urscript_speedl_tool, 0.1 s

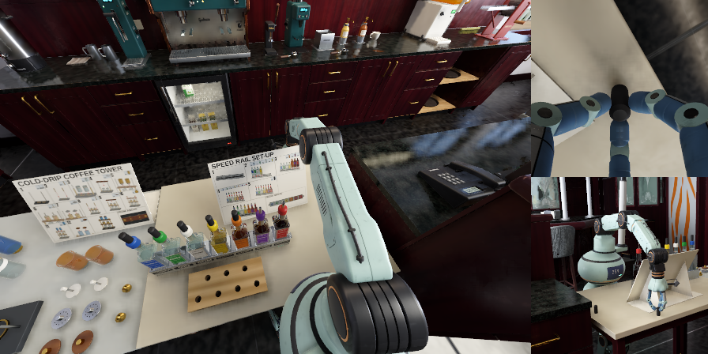R 131 749 701, 0 100 0, 76 0 65, 19, tips 0 -17 146, 16 9 147, -15 9 147. Base. Camera 1552, 0 77 63, 100 0 0

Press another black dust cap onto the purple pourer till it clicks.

speedl(in_tool([-0.001, -0.005, 0.036, 0.00, 0.00, 0.00]), a=5)
rq_move(235)
set_thumb([0.000, 0.084, -0.020])
set_index([-0.096, -0.051, -0.029])
set_middle([0.089, -0.053, -0.031])
set_base([0.000, 0.000, 0.00])
